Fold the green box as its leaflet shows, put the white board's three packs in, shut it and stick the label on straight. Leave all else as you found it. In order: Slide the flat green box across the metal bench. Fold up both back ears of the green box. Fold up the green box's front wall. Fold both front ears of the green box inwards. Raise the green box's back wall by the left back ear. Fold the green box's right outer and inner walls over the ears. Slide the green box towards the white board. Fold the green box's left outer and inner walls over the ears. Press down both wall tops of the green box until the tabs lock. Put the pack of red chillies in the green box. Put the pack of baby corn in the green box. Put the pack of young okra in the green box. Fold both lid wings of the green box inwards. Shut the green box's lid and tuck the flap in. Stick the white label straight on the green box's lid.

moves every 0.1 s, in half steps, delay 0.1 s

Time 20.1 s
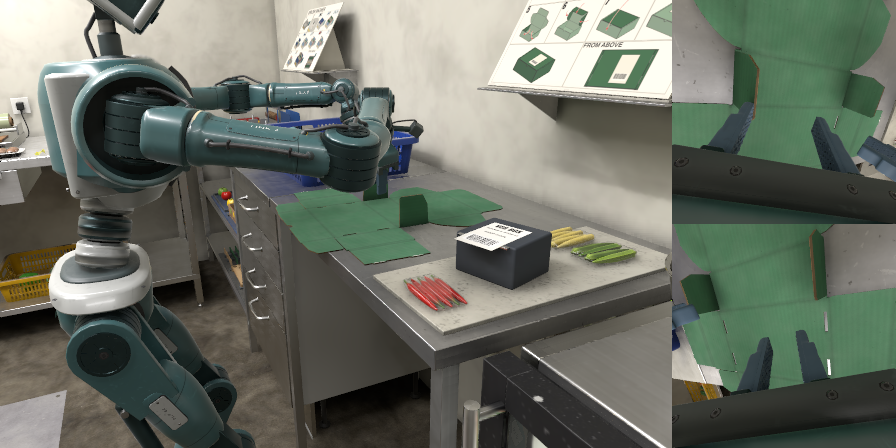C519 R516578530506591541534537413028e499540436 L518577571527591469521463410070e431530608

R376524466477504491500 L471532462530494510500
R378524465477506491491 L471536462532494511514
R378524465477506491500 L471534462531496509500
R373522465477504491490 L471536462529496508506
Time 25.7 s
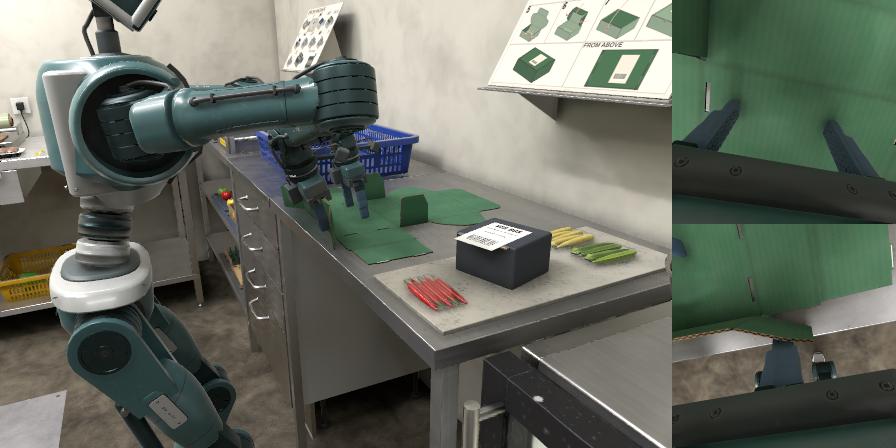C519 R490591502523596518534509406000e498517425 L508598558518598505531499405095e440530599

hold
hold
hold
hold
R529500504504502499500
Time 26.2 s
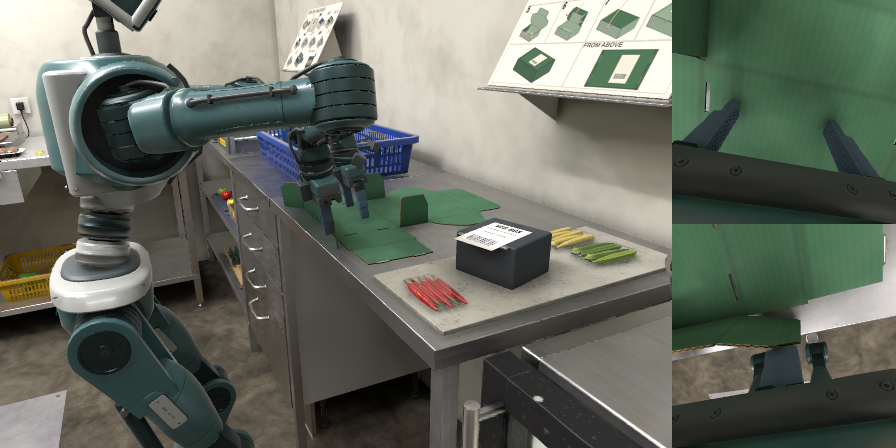C519 R491591500512598514533509406000e498517422 L508598558518598505531499405095e440530599

R557498508507504497500
R565496520513510499500
R558496534515514505500
R544496548516516509500
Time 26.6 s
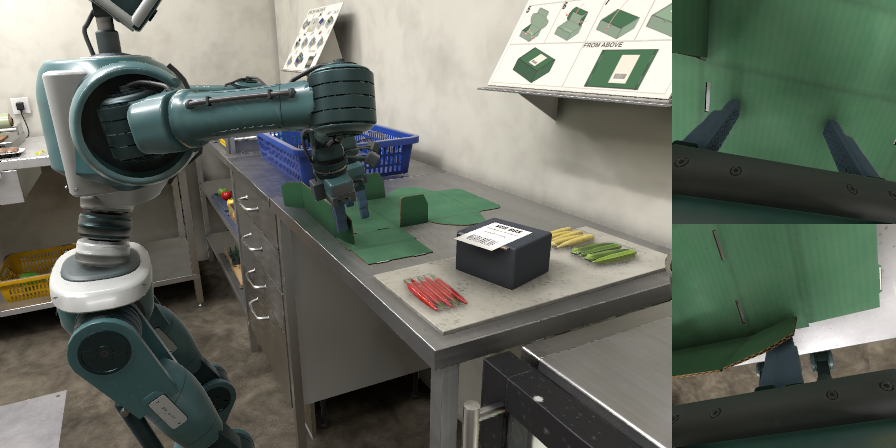C519 R500591502514597518529514405000e497518420 L508598558518598505531499405095e440530599

R530496557514516510500
R514496565514516514500
R500496566513518518500
R478496560514518520500
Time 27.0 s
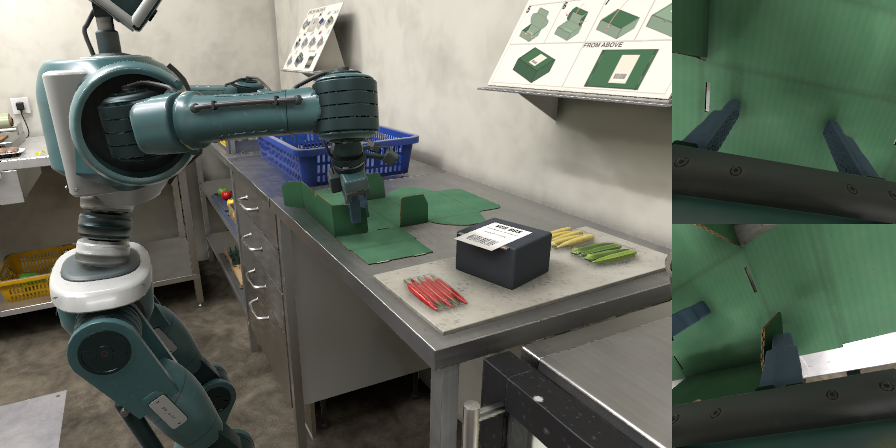C519 R506589513508596527517526405000e499521426 L508598558518598505531499405095e440530599

R460498552512516519500e505508530
R446502538508510514500e503500520
R445506525505506509500
R464506513504504505500
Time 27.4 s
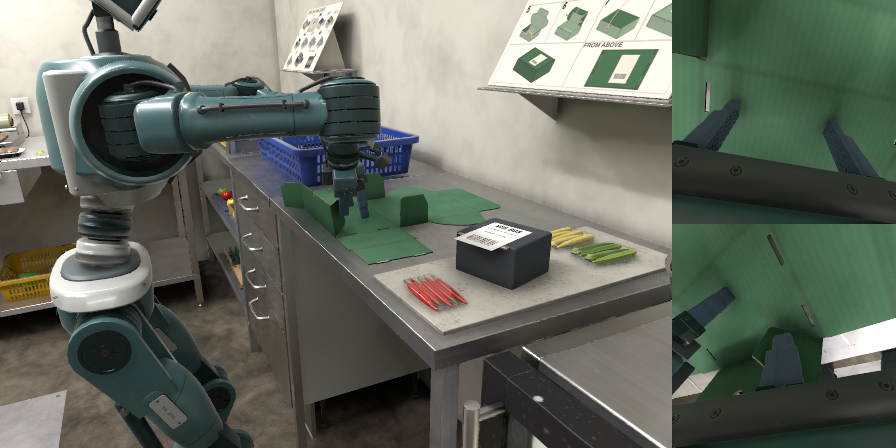C519 R498589524499594534502534406000e500523432 L508598558517598505531499405095e440530599

hold
hold
R500500500 L495520504501502502486
R525484488497494497500 L486498518501500502500
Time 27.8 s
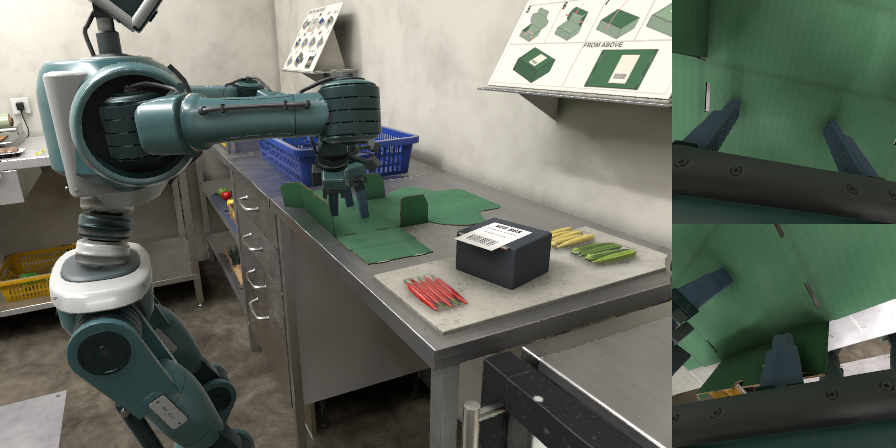C519 R494589525499593536500536407000e500523433 L508598558517598505530499405095e440530599

R552462474494490489510 L475474535501498504472
R559440465490488485507 L476448543
R552432467487484482518 L475434542500498500477
R539460502483482483500 L467442538
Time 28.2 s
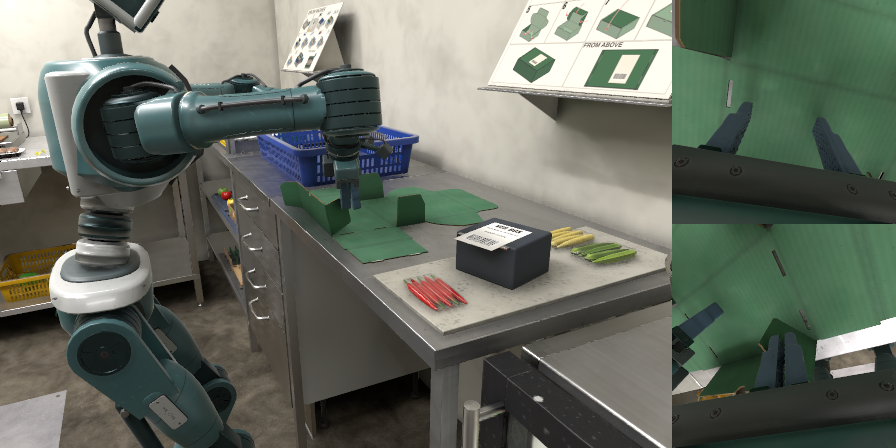C519 R502582521502595532508532405004e499518429 L504593564516599506531500405066e435527604

R530494540480484486526 L462450534499498503479
R523514562479486489500 L453458529498498505500
R522516564479486489522 L446464522498498507479
R522516562479486489500 L441470518499500509500
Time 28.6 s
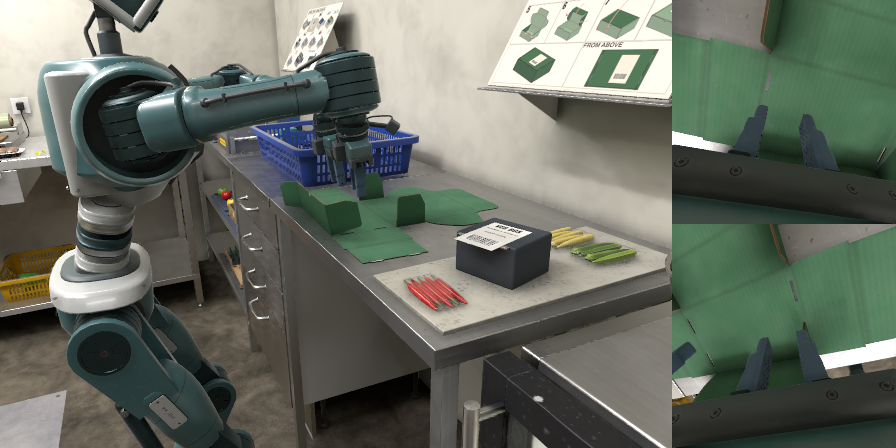C519 R509577526509598520522517404033e500514442 L496581571515599505533500405036e427522611

R519518557481486490519 L438472517497500510480
R515524546486490492500 L430472514497500510500
R509528531493494494519 L419474507497500510488
R505530518 L400482491497500508500
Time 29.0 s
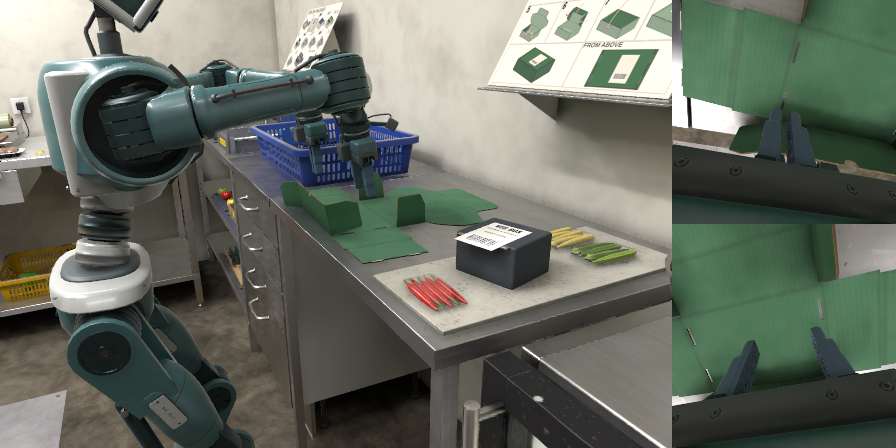C519 R513581538515599507531502405060e497515461 L482575574509600503533500405005e417519617

R500532511499498498520 L390498480496500506500
R497536508 L410530483497500497500
R497538508500500500513 L446558493495500487500e442522518
R498546505 L484576504495502481500
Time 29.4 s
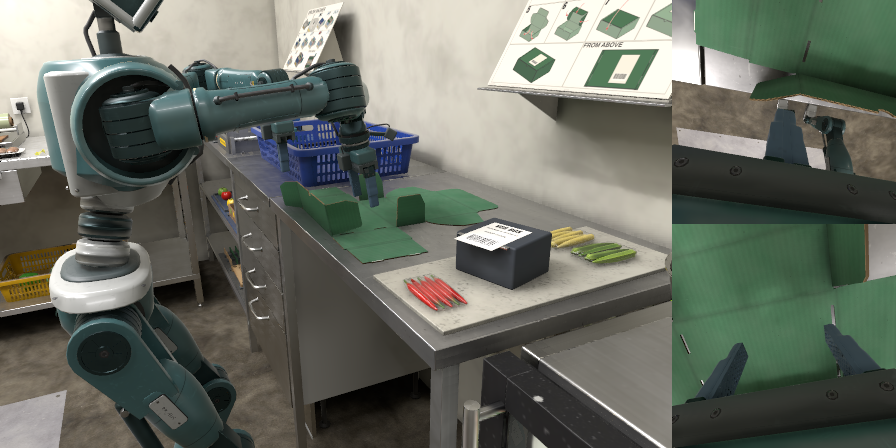C519 R514588541516599506533500406089e496519466 L462575571507600501533499405000e403520622

R500550504 L511576517496502478500
R499552503 L528556534497502486500
R500546500 L534532545
R498528501 L525514533
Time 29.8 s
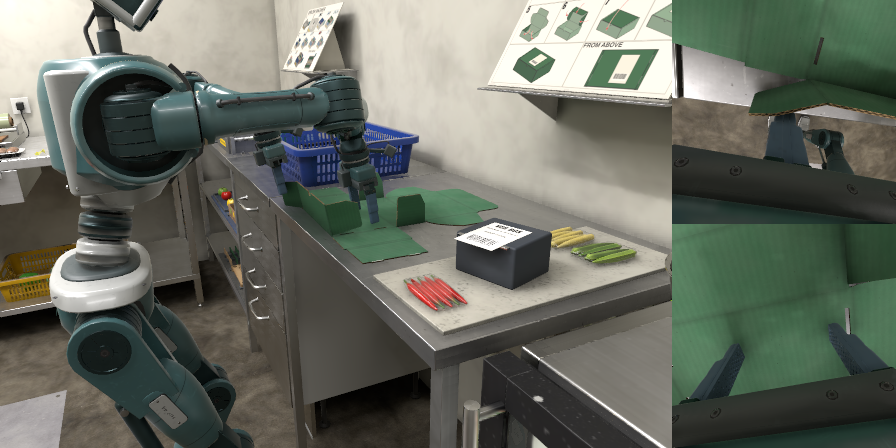C519 R514598542516599506533500406096e496525468 L462590575520598498531492405000e395526625

R500524500
L504516511501498502500
hold
R500524500
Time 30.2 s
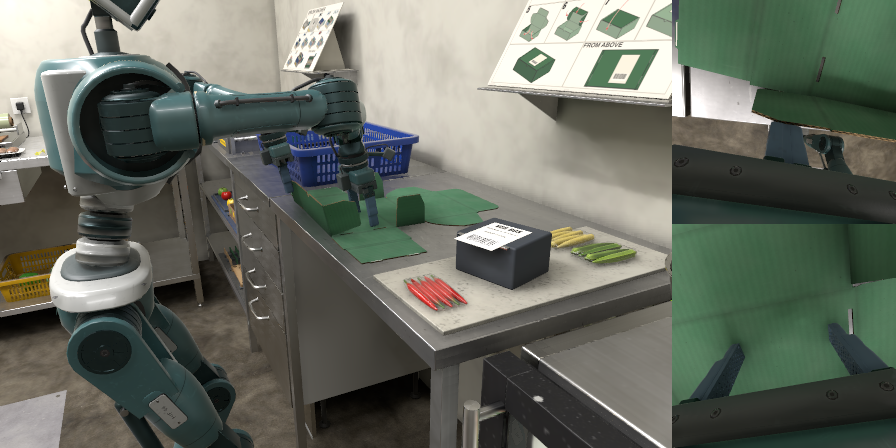C519 R513599542517598505533499406096e495525468 L465589578522598498530491405000e394526625

L504516511499498503500
L518514525498496494500
L536510538495494487500
L551510532487488494500
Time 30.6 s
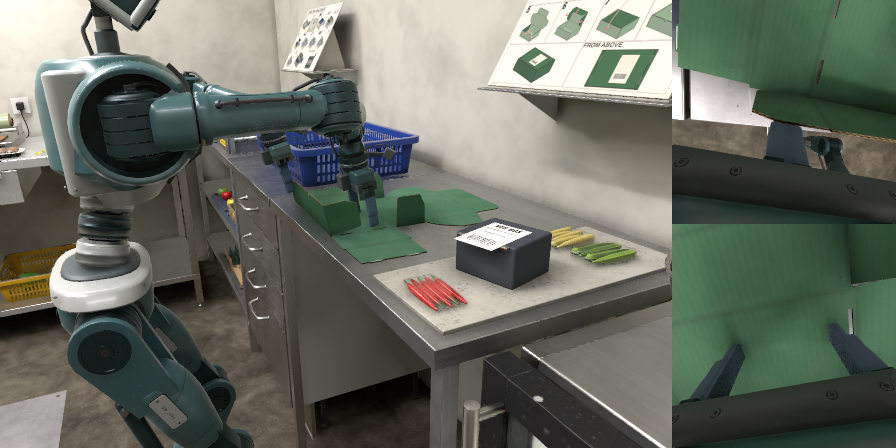C519 R513598542517598505533500405096e495525469 L466589579525597498530490405000e393526625

L561504513482486505500
L563492485479486508500
L557490470480486510500
L546494457480484510500
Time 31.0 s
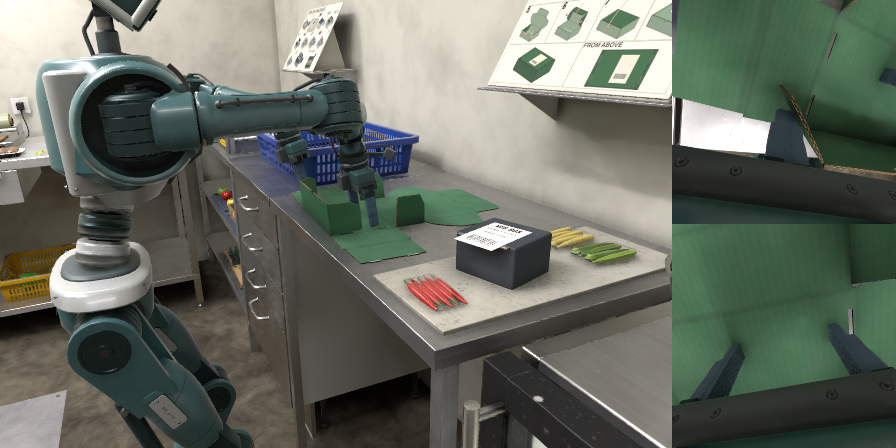C519 R513599542517598505533499405096e496525468 L477589582526596489538479410000e398528624

L536496448478482509500e547500484
L518500440478482509500e531498491
Re501506502 L500502438479484508500
L482508441486490508500
